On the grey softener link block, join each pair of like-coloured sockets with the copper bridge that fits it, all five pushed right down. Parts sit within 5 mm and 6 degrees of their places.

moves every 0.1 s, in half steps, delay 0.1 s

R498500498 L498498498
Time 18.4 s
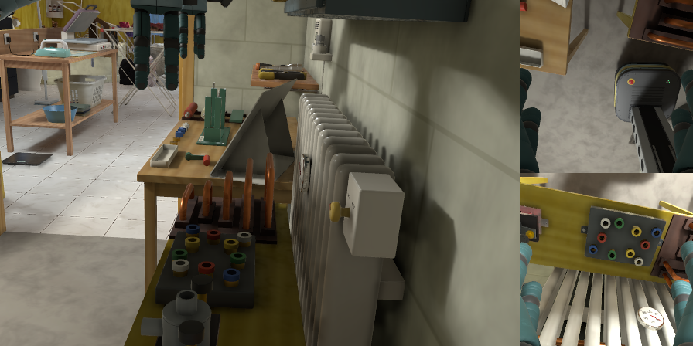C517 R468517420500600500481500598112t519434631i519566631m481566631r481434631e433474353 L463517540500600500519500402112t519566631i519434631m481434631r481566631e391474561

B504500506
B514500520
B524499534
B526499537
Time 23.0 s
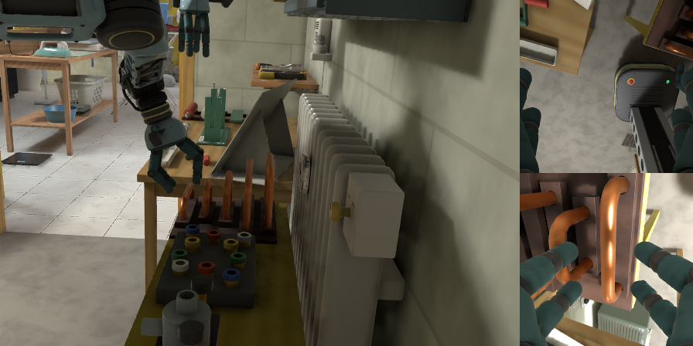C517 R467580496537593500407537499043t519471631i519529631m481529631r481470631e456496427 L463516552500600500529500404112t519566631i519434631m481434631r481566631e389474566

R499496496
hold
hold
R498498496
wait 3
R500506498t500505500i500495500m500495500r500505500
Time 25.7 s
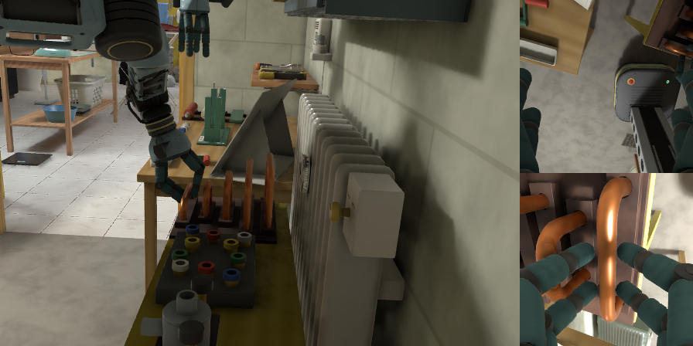C517 R469586496537593500407537499016t519484631i519516631m481516631r481485631e456500428 L463516552500600500529500404112t519566631i519434631m481434631r481566631e389474566

Rt500506498i500489496m500489496r500511496
Rt500511494i500481491m500481491r500519491
R500494498
R498486498t500508496i500486493m500486493r500514493
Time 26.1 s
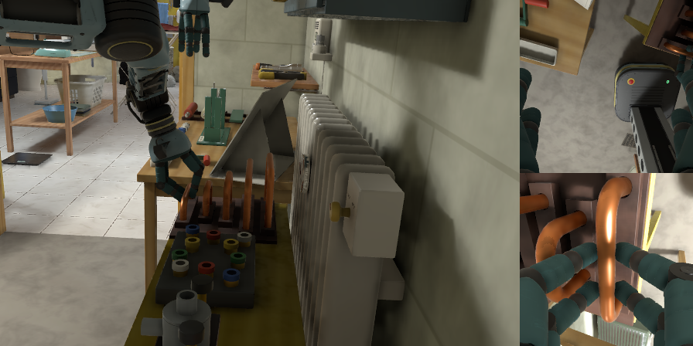C517 R469586496537593500407537499009t519488630i519512630m481513630r481488630e456500428 L463516552500600500529500404112t519566631i519434631m481434631r481566631e389474566

R498474498m500485493r500515493
R498468498t500510496i500483492m500483491r500518491
R499468496t500511495i500482491m500481490r500519490
R500472498r500520490
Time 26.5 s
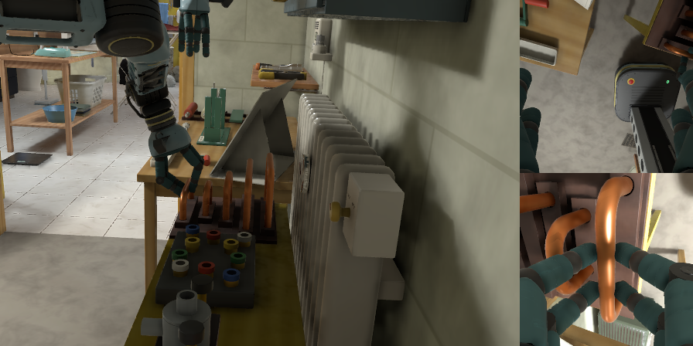C517 R469582496537593500407537499009t519487629i519512630m481512630r481488630e456498427 L463516552500600500529500404112t519566631i519434631m481434631r481566631e389474566

R500480498t500512495i500481491
Rm500480490r500520490
Ri500480490r500521489
hold
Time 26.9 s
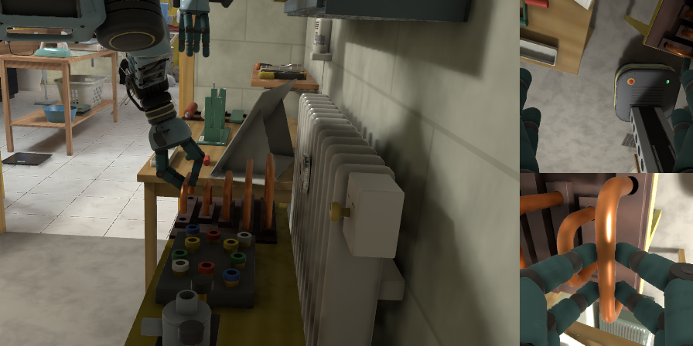C517 R469580496537593500407537499008t519488629i519512630m481512630r481488630e456496427 L463516552500600500529500404112t519566631i519434631m481434631r481566631e389474566

hold
R499480494
R500458488
R508434467
R516420439
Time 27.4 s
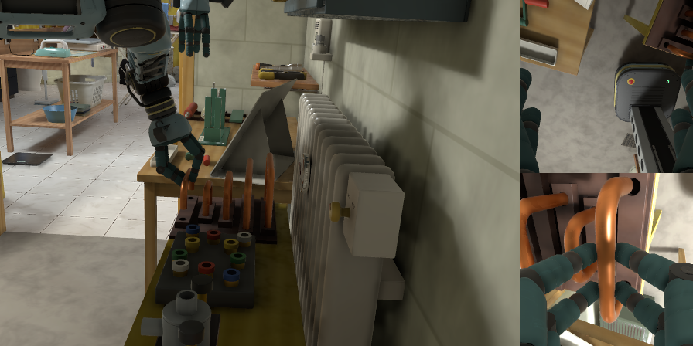C517 R469576495537593500407537499008t519488629i519512630m481512630r481488630e457495426 L463517553500600500529500404112t519566631i519434631m481434631r481566631e389474566

R527426410e526442408
R534442385e526446388
R538464370500502500500e520456376
R541478362e513468369
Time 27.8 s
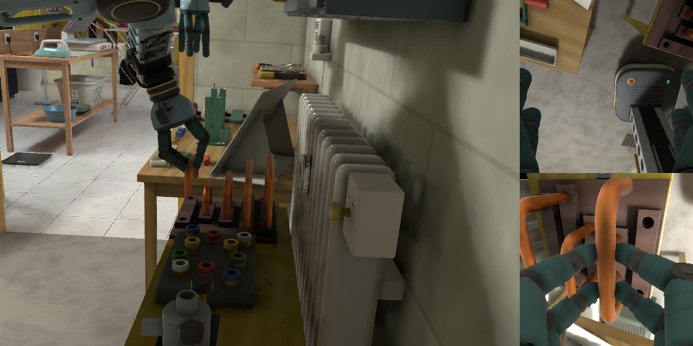C517 R473565482537593501407537499008t519488629i519512630m481512630r481488630e460486413 L463516552500600500529500404112t519566631i519434631m481434631r481566631e389474566

R540490360e505478368
R540494358
R540502358
R540510360
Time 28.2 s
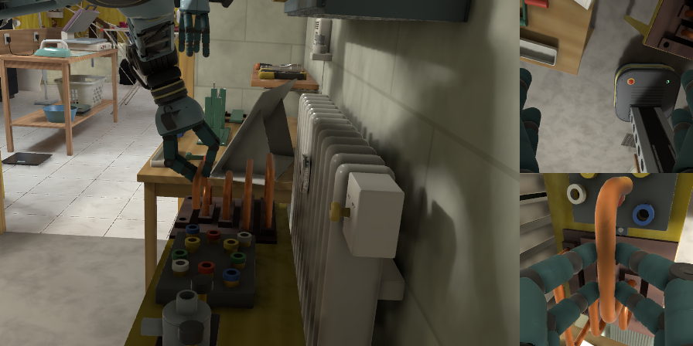C517 R480563460537593501407537500008t519488629i519512630m481512630r481488630e462482392 L463516552500600500529500404112t519566631i519434631m481434631r481566631e389475566

R538530370
R532548387
R522558419
R512556450e493540461
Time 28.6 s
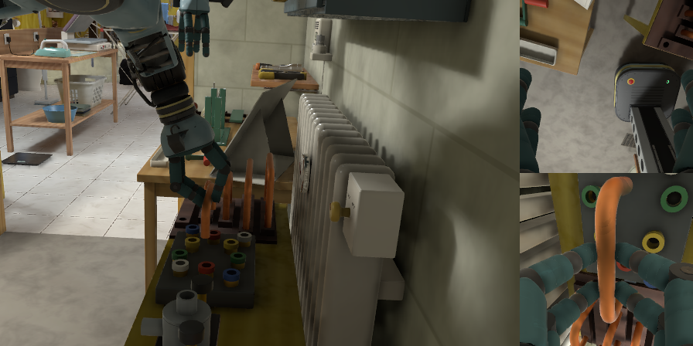C517 R486568440537593501407537500008t519488629i519512630m481512630r481488630e459484372 L463516552500600500529500404112t519566631i519434631m481434631r481566631e389474566

R505540475500502500500e500536482
Re501524494
hold
hold
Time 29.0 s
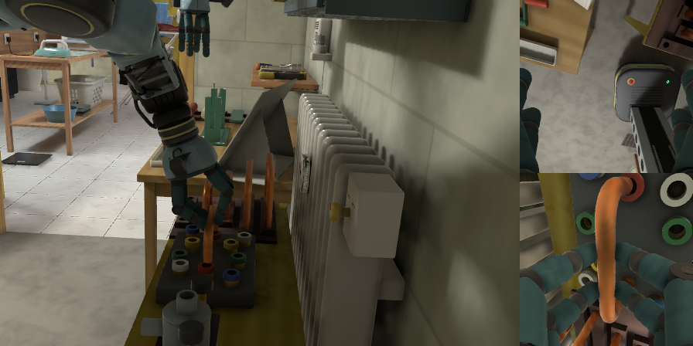C517 R487575436537593500407537501008t519488629i519512630m481512630r481488630e458489367 L463516552500600500529500404112t519566631i519434631m481434631r481566631e389474566

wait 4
R498498500
hold
hold
R496500501
R494502501
R494504501t500511496
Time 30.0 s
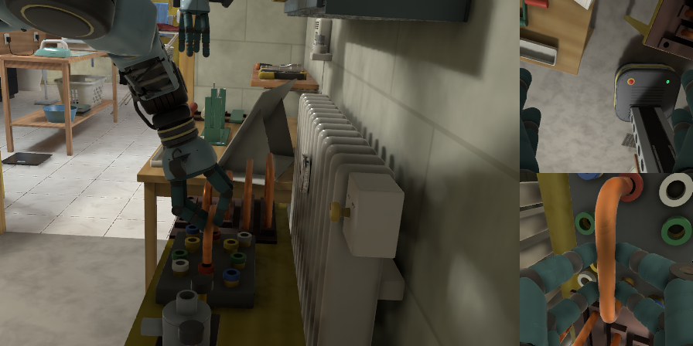C517 R487575436537593500407537501008t519488629i519512630m481512630r481488630e458490368 L463516552500600500529500404112t519566631i519434631m481434631r481566631e389474566

R496506501
R498506500
R500506500i500481491
R500506498
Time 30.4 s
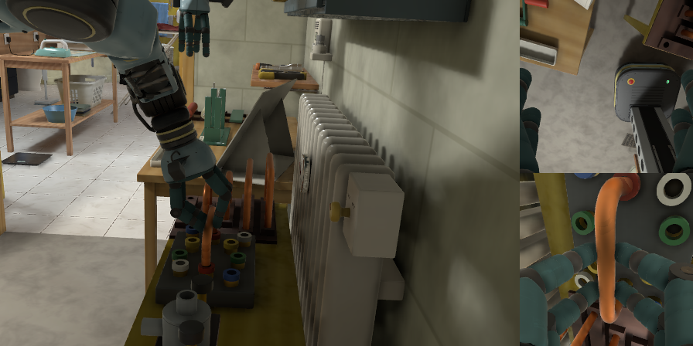C517 R487576436537593500407537501008t519488630i519512630m481512630r481488630e458490368 L463516552500600500529500404112t519566631i519434631m481434631r481566631e389474566

R498506498t500510496i500482491r500520490
hold
hold
hold
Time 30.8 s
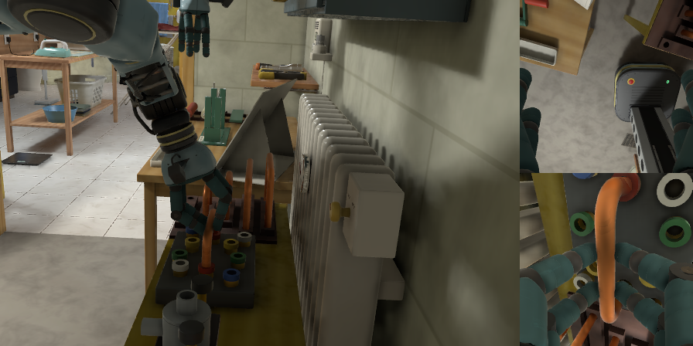C517 R487577436537593500407537501009t519487630i519512630m481512630r481488630e458491368 L463516552500600500529500404112t519566631i519434631m481434631r481566631e389474566

hold
hold
R500502498t500505498i500491496m500490496r500510496
Rt501500500i500499500m500499500r500499500
Rt500498500i500502500m500502500r500498500
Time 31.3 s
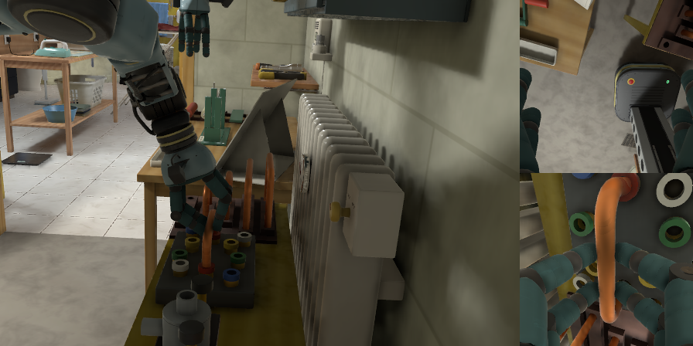C517 R487577436537593500407537501009t519487630i519512630m481513630r481488630e458491368 L463516552500600500529500404112t519566631i519434631m481434631r481566631e389474566

R498496498t500497500i500503500m500503500r500497500
R494486499
R490476499500498500500m500502500
R486470500i500502500m500502500r500498500
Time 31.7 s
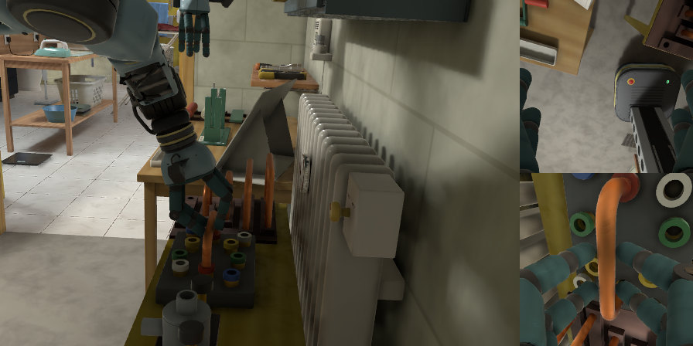C517 R486576436537593500407537501015t519484630i519515630m481516630r481485630e458491368 L463516552500600500529500404112t519566631i519434631m481434631r481566631e389474566

R486470500500498498500t500498500i500503500m500502500r500497500
Rt500497501i500503501m500503501r500497501
hold
R498496500i500502501
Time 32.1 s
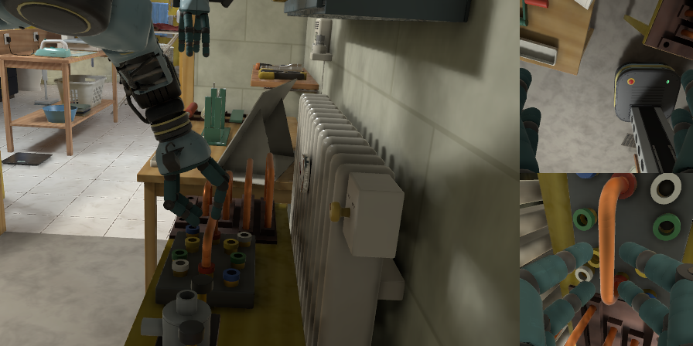C517 R485572436538593501407538500020t519482630i519518630m481518631r481482631e457489367 L463516552500600500529500404112t519566631i519434631m481434631r481566631e389474566

Rr500499500
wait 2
R500500498t500504500i500495500m500495500r500505500
R500504498
R500506498t500504500i500495500m500494500
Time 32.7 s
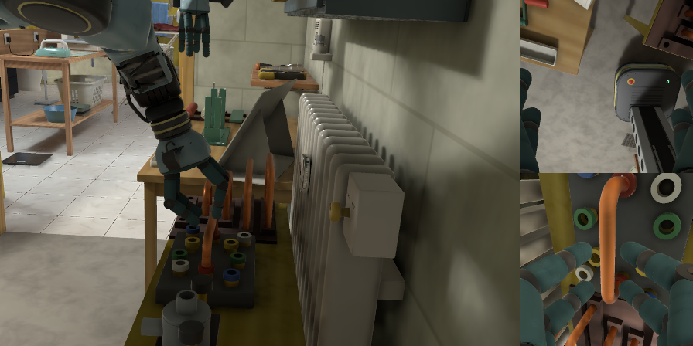C517 R485572436538593501407538500019t519483631i519517631m481517631r481483631e457489367 L463516552500600500529500404112t519566631i519434631m481434631r481566631e389474566

Rt500504500i500495500m500494500r500505500
R500504498t500504500i500495500m500495500r500505500
R500504498498502500500t500504500i500495500m500494500r500505500
R500510498t500504500i500495500m500494500r500505500
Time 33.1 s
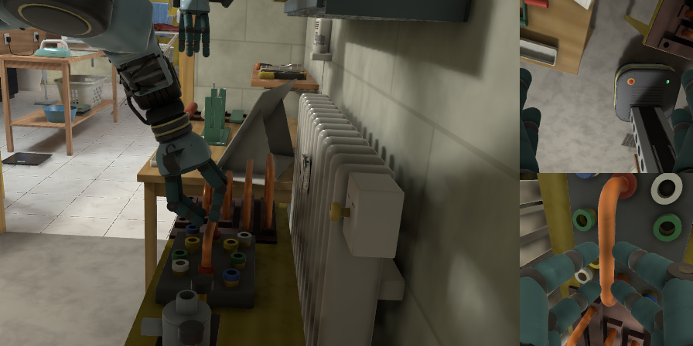C517 R485573436538593501407538500008t519488631i519512631m481511631r481488631e457489367 L463516552500600500529500404112t519566631i519434631m481434631r481566631e389474566

R500516500500500500500t500504500i500495500m500494500r500505500
R500520500t500504500i500495500r500505500
R500520500t500504500i500496500r500504500
R500520498t500503498i500494497m500493496r500507497
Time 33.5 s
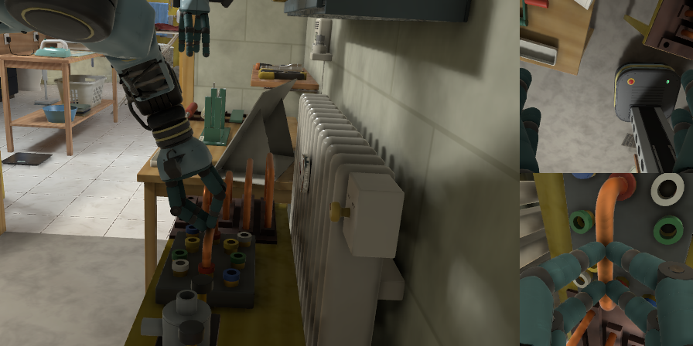C517 R485576436537593500407537500000t519492631i519507631m481506632r481492632e458490368 L463516552500600500529500404112t519566631i519434631m481434631r481566631e389474566

R500520498t500506497i500490495m500489495r500510495
R500520498t500507497i500489495m500488494r500512494
R498520498t500505499i500492497m500490496r500510496e506502513
R498520498t500505498m500490496e503504510
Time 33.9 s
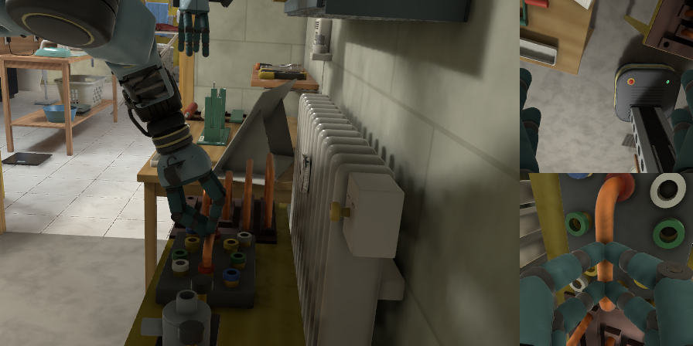C517 R485578436538592501408538500000t519493630i519505631m481505631r481493631e458492368 L463516552500600500529500404112t519566631i519434631m481434631r481566631e389474566

R500518498
R502506498
R502492498
R502478498
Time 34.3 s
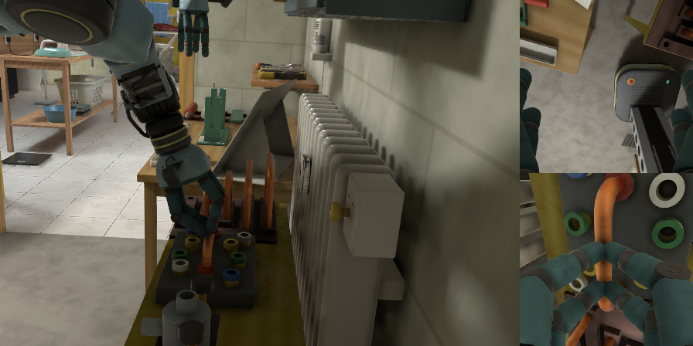C517 R485578436538592501408538500000t519492631i519504631m481504631r481492631e458491369 L463516552500600500529500404112t519566631i519434631m481434631r481566631e389475566

R500468498
R498470498t500506498i500491496m500490495r500511495
R496480499
Rt500507497i500490495m500489494r500512494
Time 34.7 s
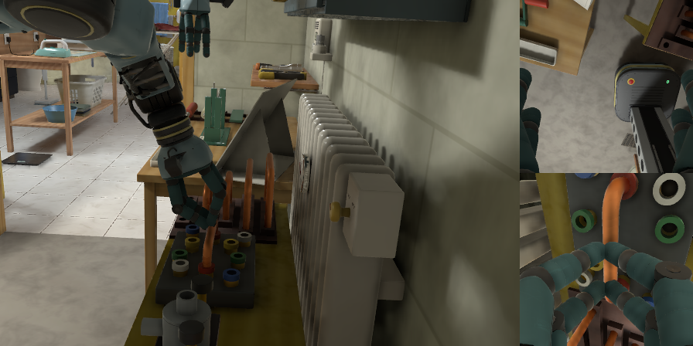C517 R485574436537593501407537500000t519493631i519505631m481505631r481493631e458490367 L463516552500600500529500404112t519566631i519434631m481434631r481566631e389475566

Rt500508497i500489494m500487494r500513494
Rt500508496i500487493m500486493r500515493
Rt500509496i500486493m500485492r500516492
R498496500
R495488511t500502498i500494496m500493495r500508495
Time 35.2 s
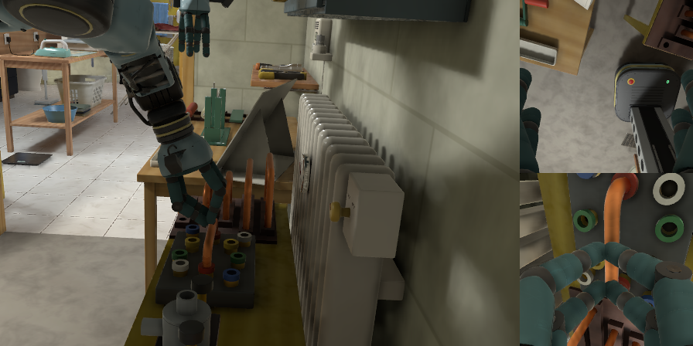C517 R485573436537593500407537500000t519494630i519505631m481505631r481494631e457489367 L463516552500600500529500404112t519566631i519434631m481434631r481566631e389475566

R493480527t500491500i500508499m500508499r500494499
R490482560t500484501i500518500m500518500r500484500
R487488588t500485501i500518501m500518501r500483501e528492589
R482496611m500513501r500488501
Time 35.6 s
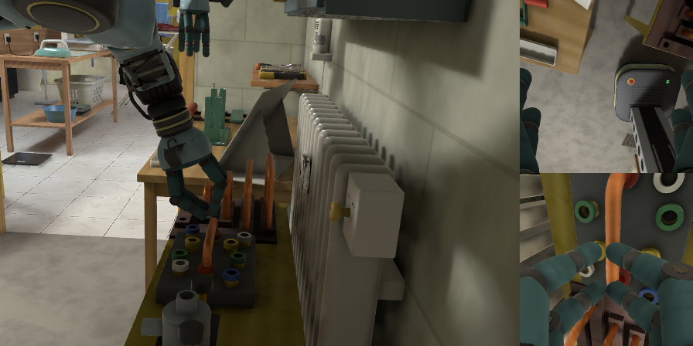C517 R485571440538593500407538500009t519486631i519511630m481511631r481489630e459488370 L463516552500600500529500404112t519566631i519434631m481434631r481566631e389475566

R480500626t500497500m500505500
R477502632i500502500
R475502634
R475502634
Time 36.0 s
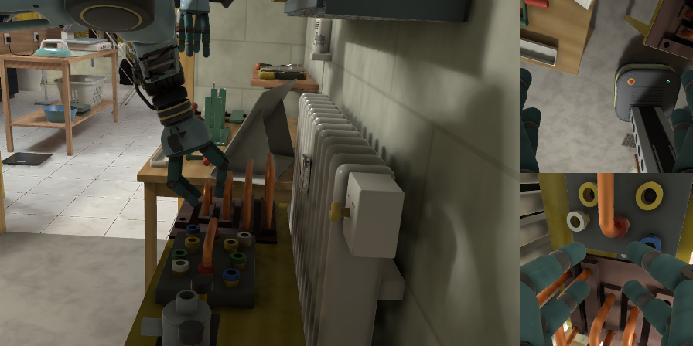C517 R483571458537593499407537500030t519477631i519523631m481523631r481477631e463489389 L463516552500600500529500404112t519566631i519434631m481434631r481566631e389475566

R475502634t500501500i500499500r500501500e490522626
R477502632e480520626
R478504626
R482514607
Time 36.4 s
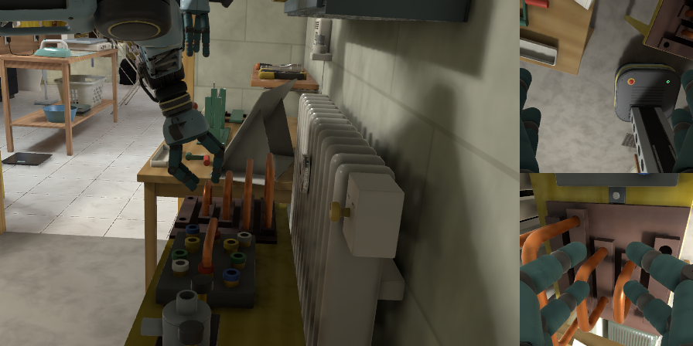C517 R479572480537593499407537500029t519478631i519523631m481523631r481477631e462492409 L463516552500600500529500404112t519566631i519434631m481434631r481566631e389474566

R486524582
R496532549
R505536524
R511534507
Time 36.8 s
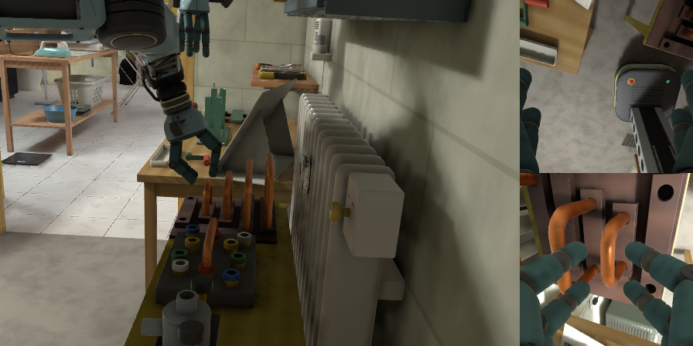C517 R477575495537593500407537500028t519478631i519522631m481523631r481478631e458497423 L463517553500600500529500404112t519566631i519434631m481434631r481566631e389474566

R512528498
R508520497
R504514498
hold
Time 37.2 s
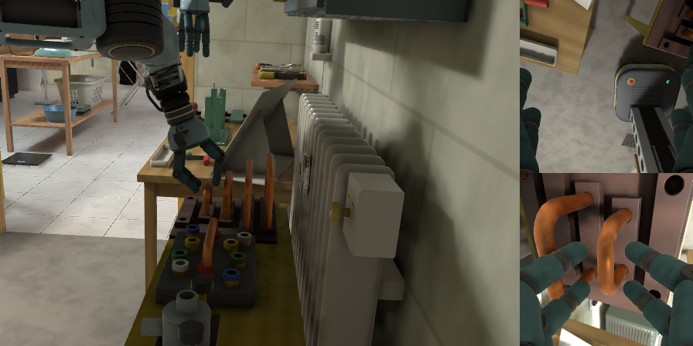C517 R479580496537593500407537500028t519478631i519522631m481523631r481478631e457500425 L463516552500600500529500404112t519566631i519434631m481434631r481566631e389474566

hold
hold
R500500498
hold
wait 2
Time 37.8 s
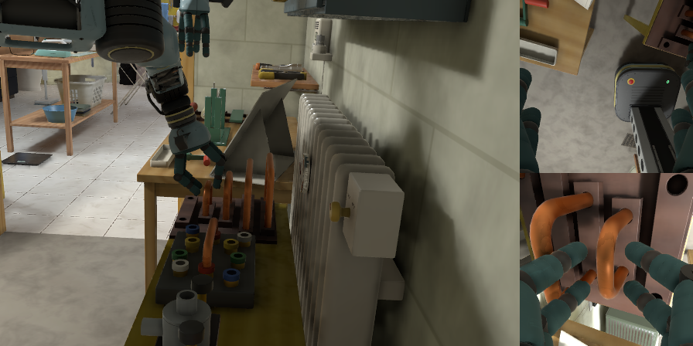C517 R479581496537593500407537500028t519478631i519522631m481523631r481478631e457501425 L463516552500600500529500404112t519566631i519434631m481434631r481566631e389474566

hold
R499498496
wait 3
R499502496t500505500i500495500m500495500r500506500
hold
R499504496t500505500i500495500m500495500r500506500
Rt500505500i500495500m500495500r500506500
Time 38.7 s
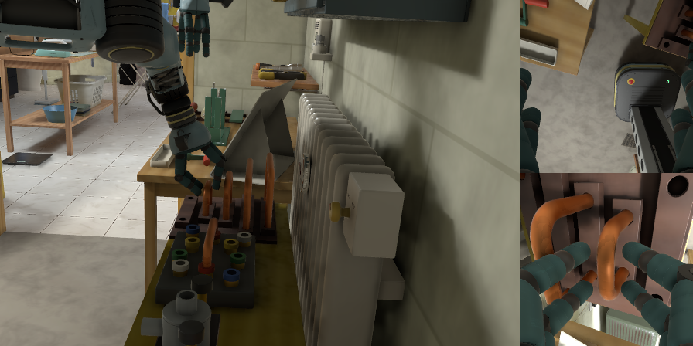C517 R479581496537593500407537500022t519481631i519519631m481520631r481482631e457501425 L463516552500600500529500404112t519566631i519434631m481434631r481566631e389474566

Rt500505500i500495500m500495500
Rt500502499i500497499m500496499r500504498
Rt500507497i500489496m500489496r500512495
R498496498t500507497i500488495m500488495r500513495
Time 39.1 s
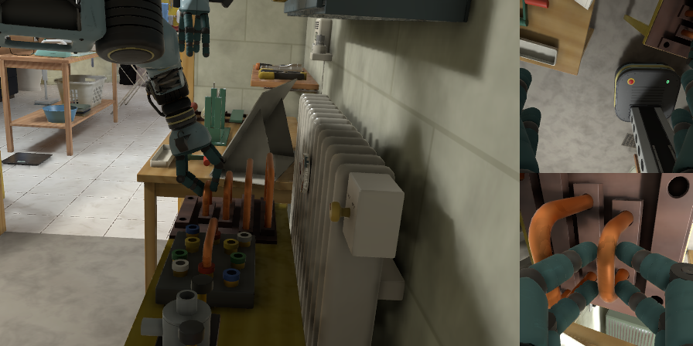C517 R479581496537593500407537500013t519486631i519515631m481515631r481486631e457501425 L463516552500600500529500404112t519566631i519434631m481434631r481566631e389474566

R500492498t500509497i500486494m500486494r500514494
R500484498t500509496i500484493m500484493r500516493
R500474498r500515493
R498468498t500508497i500485494
